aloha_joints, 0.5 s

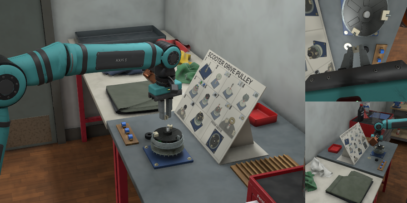R joints 0 13 86 0 81 -86, 792 -1 120, 0 -1 -100, -100 7 0, 17. Base. Camera -27 -1053 786, 53 74 -42, 81 -59 -1
[-0.001, 0.228, 1.500, -0.005, 1.408, -1.497, 0.16, 0.000, 0.000, 0.000]

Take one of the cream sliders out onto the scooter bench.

[-0.137, 0.297, 1.555, 0.001, 1.284, -1.110, 0.00, 0.000, 0.000, 0.000]
